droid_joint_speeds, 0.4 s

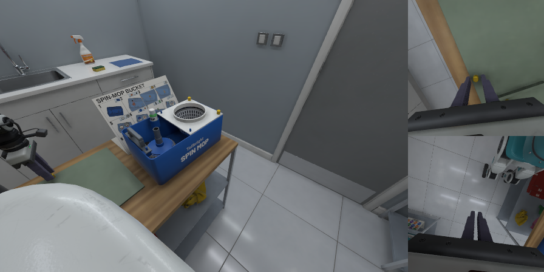R joints 115 64 -88 117 -68 106 -127, 362 -279 310, 0 2 -100, -7 100 2, 9. L joints 90 106 -123 46 -66 67 -84, 79 806 33, 0 0 -100, -31 -95 0, 32. Torso joints 386. Base. Head 34 40. Camera 140 48 565, 63 43 -65, 56 -83 0

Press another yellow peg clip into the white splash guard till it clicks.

[0.00, 0.00, 0.00, 0.00, 0.00, 0.00, 0.00, 0.93, 0.05, -0.03, -0.13, -0.03, 0.08, -0.05, -0.02, 0.75, 0.000, 0.000, 0.000, 0.000, 0.00, 0.00]
